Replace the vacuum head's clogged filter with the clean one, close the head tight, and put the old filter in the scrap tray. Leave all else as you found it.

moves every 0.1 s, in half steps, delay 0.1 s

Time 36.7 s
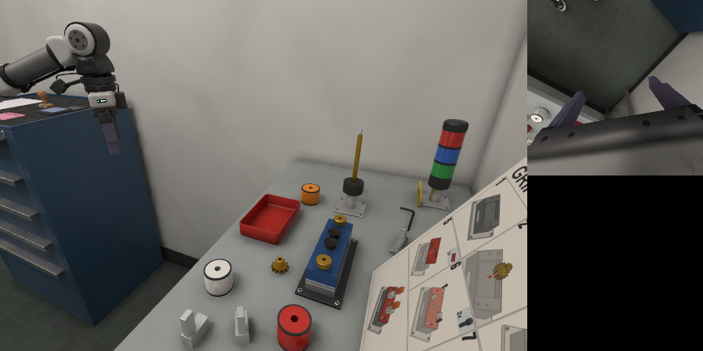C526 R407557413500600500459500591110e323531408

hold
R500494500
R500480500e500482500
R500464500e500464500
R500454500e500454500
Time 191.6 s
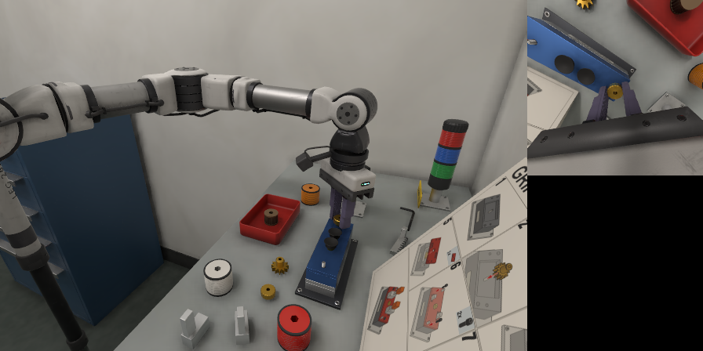C526 R537585370500600500475500597025e457525412

R502500500500566500500
R502500500500524500500
hold
hold
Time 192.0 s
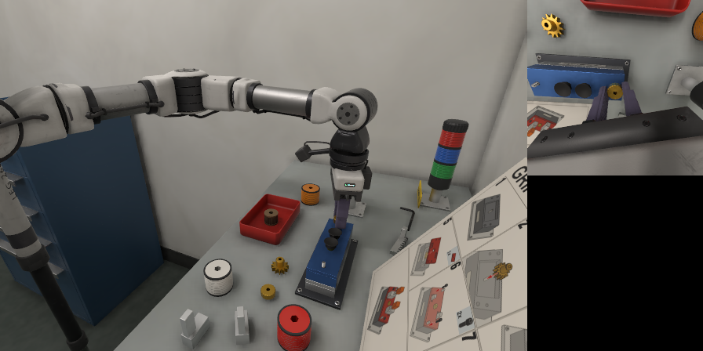C526 R537585370500600500515500599025e457526411

R502500500500500500515
R502500500500500500508
hold
hold
R500500498498492500500
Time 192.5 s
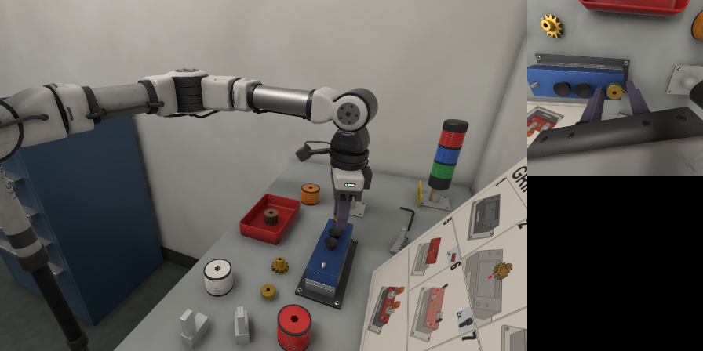C526 R537585370500600500516500599038e457526411

R498500498500452500500
R500500500500410500500
R500500500500392500500
R500500500500388500500
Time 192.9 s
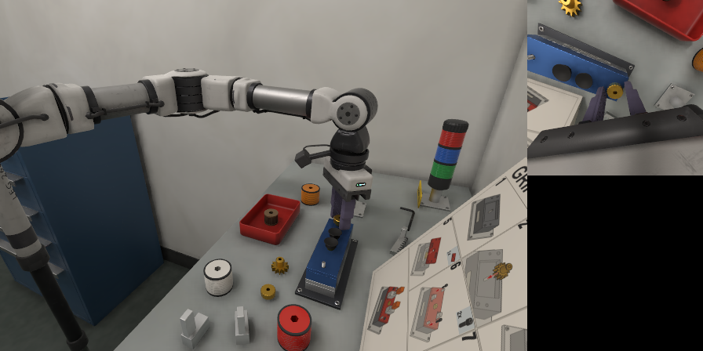C526 R537585370500600499472501596033e457526411

R500500500502388500500
R500500500502386500500
R500500500500386500500e500504502
R500500500500388500500
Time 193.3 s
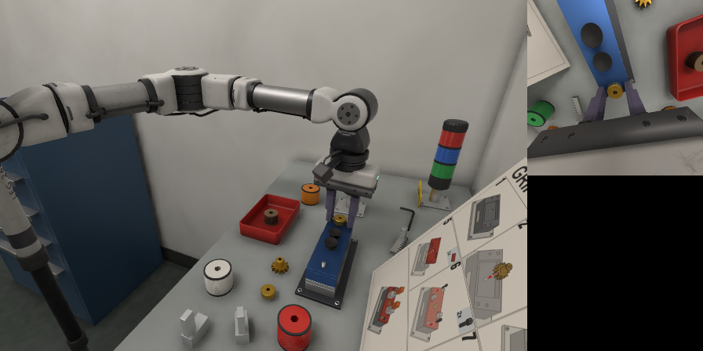C526 R537585370500600500410500543033e457525411

R500500500500388500500
R500500500502388500500
R500500500502386500500
R500500500500386500500
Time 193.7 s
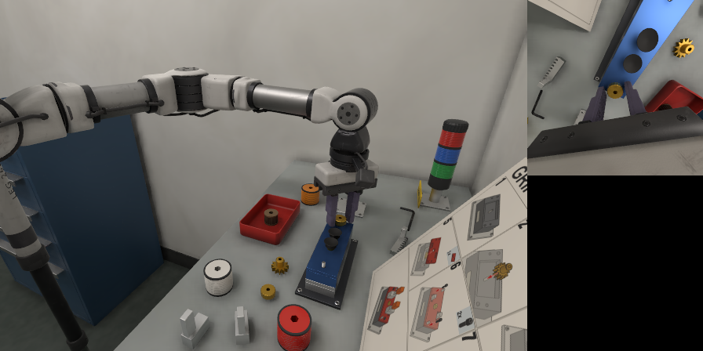C526 R537585370499600500407499462033e457525411

R500500500500388498500e499504504
R500500502502388500500
R498500500500386500500
R500500500500386500500
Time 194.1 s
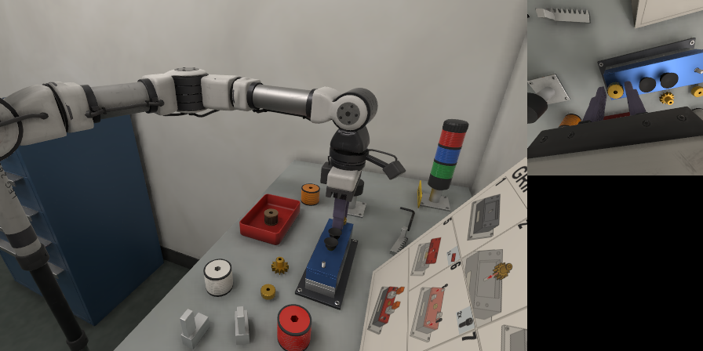C526 R537585370500600499476499403033e457525412

R500500500502388500500
R500500500502388500500
R500500500500388500500
R500500500500388500500
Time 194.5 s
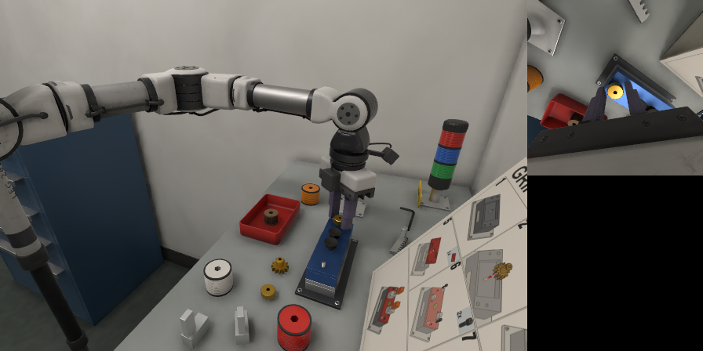C526 R537585370500600499556500417033e457524412

R500500500502386500500e500504500
R500500500502386500500
R500500500500388500500
R500500500500396500500
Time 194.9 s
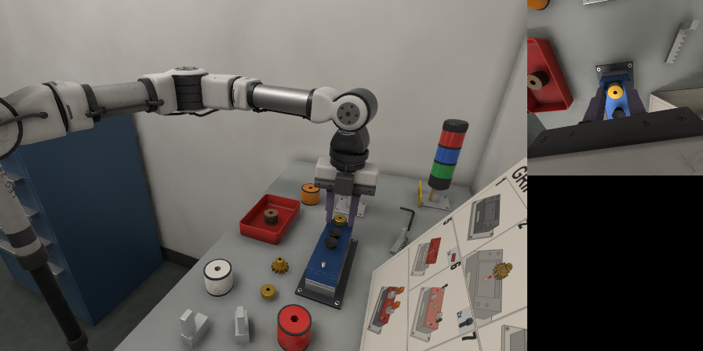C526 R537585370500600499599500486033e457525412

R500500500502434500500
R500500500502474500500
hold
R500500500500500500467
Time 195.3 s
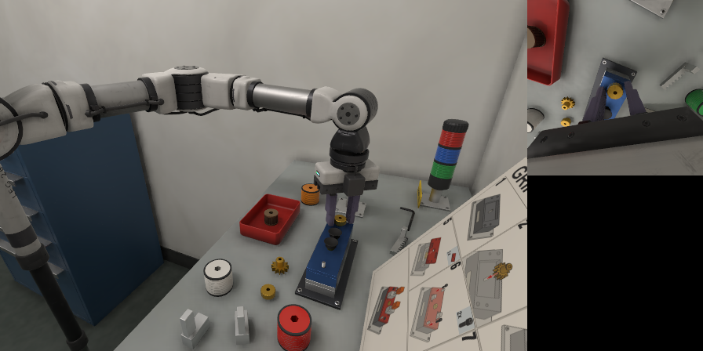C526 R537585370500600500599500517033e457524411

hold
hold
hold
R500500500500508500500
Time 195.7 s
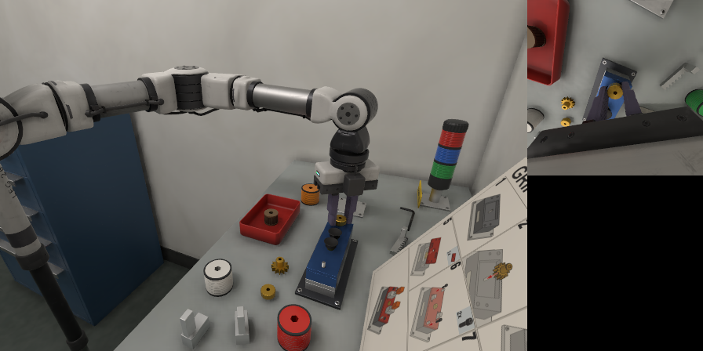C526 R537585370500600500599500517024e457524411

R500500500498548500500
R500500500498590500500
R500500500500608500500
R500500500500612500500
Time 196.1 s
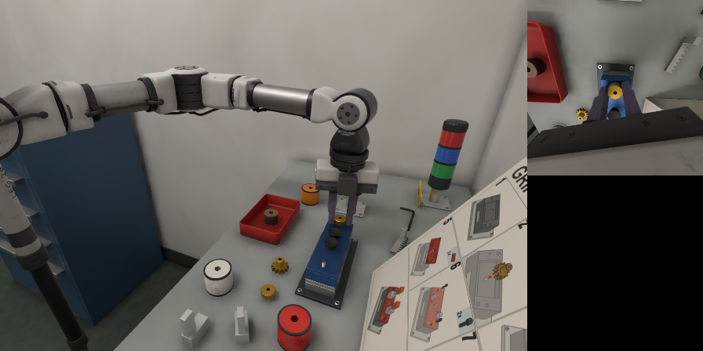C526 R537585370500600500593500463024e457524411

R500500500498614500500
R500500500498614500500
R498500500498612500500e500508502
R498500500500612500500
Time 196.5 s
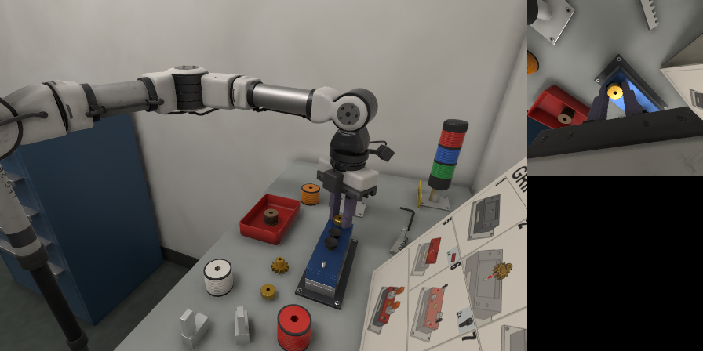C526 R537585370500600500535500406024e457525411

R498500500498614500500
R498500500498614500500
R498500500500612502500
R498500502500612502500
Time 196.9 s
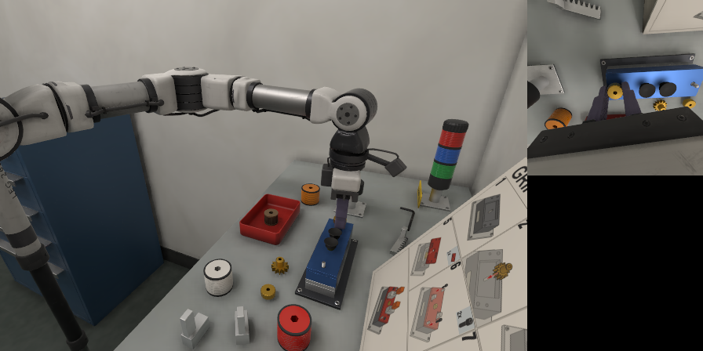C526 R537586370500600500454500411024e457525411

R498500502500614502500
R498500502498614502500
R500500502498612502500e500508502
R500500502500612502500
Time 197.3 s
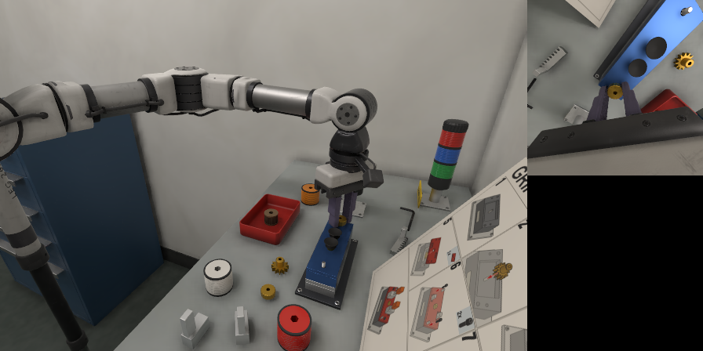C526 R537586370500600500406500466024e457525412

R500500502500612500500
R500500502500612500500
R500500502500614502500
R500500502500614502500
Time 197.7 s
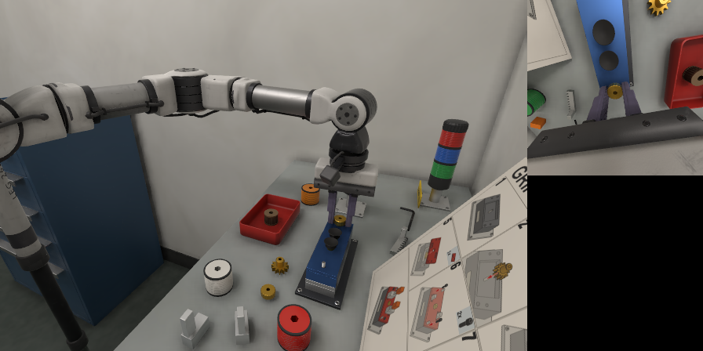C526 R537586370500600499417500555024e457525412

R500500502500614500500
R500500502500614500500
R500500500500614500500
R500500500500608500500
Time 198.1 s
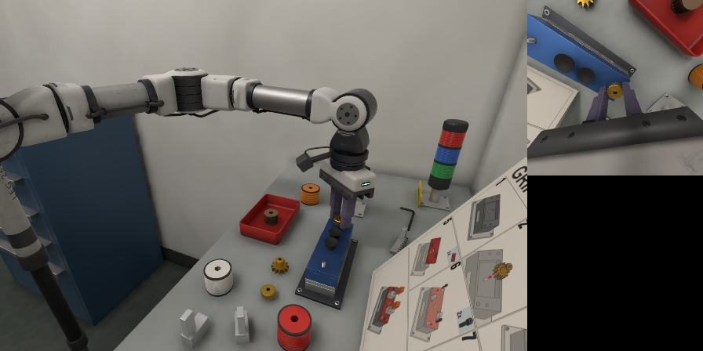C526 R537586370500600499474501597025e457525412

R500500500500570500500
hold
hold
hold
